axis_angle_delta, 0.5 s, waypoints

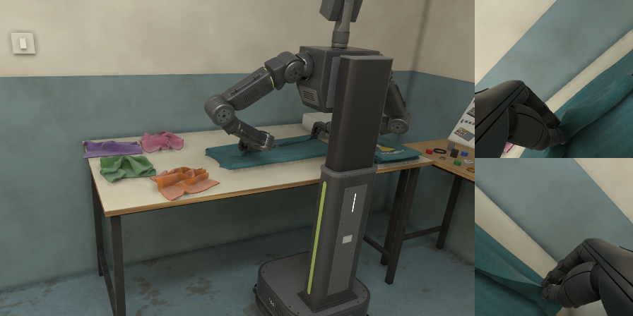R 457 -256 36, 55 0 -83, 83 4 55, 0, tips 12 34 105, 18 43 106, 2 41 105, -10 39 102, -23 40 92. L 336 224 42, 55 0 -83, -83 -4 -55, 0, tips 11 -31 106, 14 -44 106, 3 -43 106, -11 -38 102, -23 -40 92. Base. Camera -1191 1063 658, 83 -43 -36, -44 -90 6

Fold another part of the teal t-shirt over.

right position: -0.1 0.0 -0.1; rotation: -0.07 1.00 -0.05 1.7; thumb: 0.4 2.3 -1.2; index: -0.1 -1.1 -0.5; middle: 0.2 -0.4 -0.3; ring: -0.1 0.5 0.0; little: 0.0 0.2 0.0
left position: -0.2 0.0 -0.2; rotation: 0.01 1.00 0.00 1.8; thumb: 0.3 -1.5 -0.6; index: 0.3 0.7 -0.3; middle: 0.0 0.1 -0.2; ring: -0.1 -0.5 0.1; little: -0.1 -0.4 0.0
